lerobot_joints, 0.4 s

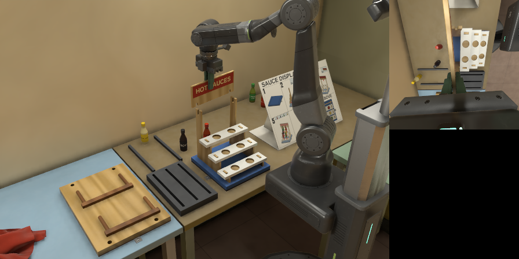R joints -28 21 81 0 78 114, 486 154 1174, 0 0 -100, -100 -8 0, 7. Torso joints 521. Base. Camera -660 986 1844, 71 -47 -53, -56 -83 -3
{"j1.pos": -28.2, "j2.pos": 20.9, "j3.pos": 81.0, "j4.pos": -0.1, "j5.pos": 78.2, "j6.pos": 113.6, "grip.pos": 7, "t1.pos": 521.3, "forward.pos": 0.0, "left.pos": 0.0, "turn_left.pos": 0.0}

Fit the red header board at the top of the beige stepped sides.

{"j1.pos": -27.5, "j2.pos": 19.9, "j3.pos": 84.1, "j4.pos": -0.1, "j5.pos": 76.1, "j6.pos": 117.3, "grip.pos": 0, "t1.pos": 521.4, "forward.pos": 0.0, "left.pos": 0.2, "turn_left.pos": 0.0}
